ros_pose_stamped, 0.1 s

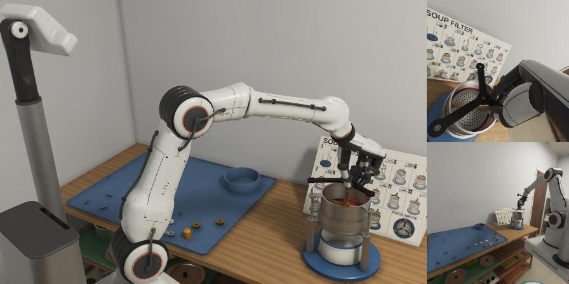R 713 -192 303, -1 0 -100, 95 -30 -1, 12, tips 22 49 176, 34 81 179, 9 82 178, -15 61 79, -32 60 72. Base. Camera -442 -795 1036, 63 65 -42, 71 -71 -4
pose: {position: {x: 0.7130, y: -0.1922, z: 0.3027}, orientation: {x: -0.806, y: -0.592, z: 0.003, w: 0.004}}
gripper: {position: 0.0116}
thumb: {thumb_x: 0.0218, thumb_y: 0.0486, thumb_z: 0.1763}
index: {index_x: 0.0341, index_y: 0.0811, index_z: 0.1788}
middle: {middle_x: 0.0094, middle_y: 0.0817, middle_z: 0.1775}
ring: {ring_x: -0.0148, ring_y: 0.0614, ring_z: 0.0793}
little: {little_x: -0.0316, little_y: 0.0599, little_z: 0.0720}
base: {forward: 0.0000, left: 0.0000, turn_left: 0.000}

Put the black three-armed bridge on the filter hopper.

pose: {position: {x: 0.7164, y: -0.1992, z: 0.3007}, orientation: {x: -0.806, y: -0.591, z: 0.002, w: 0.000}}
gripper: {position: 0.0002}
thumb: {thumb_x: 0.0260, thumb_y: 0.0829, thumb_z: 0.1630}
index: {index_x: 0.0300, index_y: 0.0620, index_z: 0.1713}
middle: {middle_x: 0.0078, middle_y: 0.0664, middle_z: 0.1705}
ring: {ring_x: -0.0147, ring_y: 0.0610, ring_z: 0.0793}
little: {little_x: -0.0310, little_y: 0.0599, little_z: 0.0721}
base: {forward: 0.0000, left: -0.0001, turn_left: 0.000}
